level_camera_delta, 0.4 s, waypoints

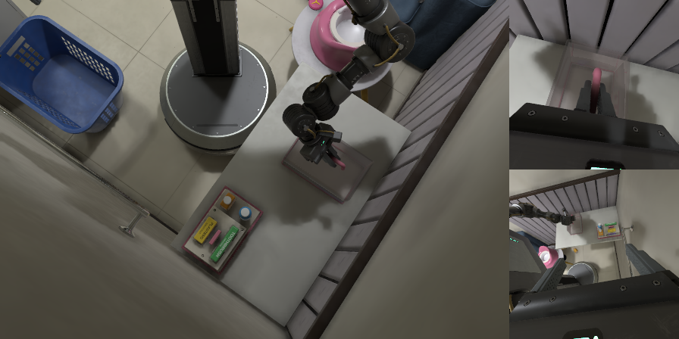R -419 739 387, 61 71 -36, -51 0 -86, 110. L 253 1324 258, 58 71 -40, -57 0 -82, 13. Base. Camera 1445, 1 99 17, 100 -1 0

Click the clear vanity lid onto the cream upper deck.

R500500500 L472445481500515500487 B500500500
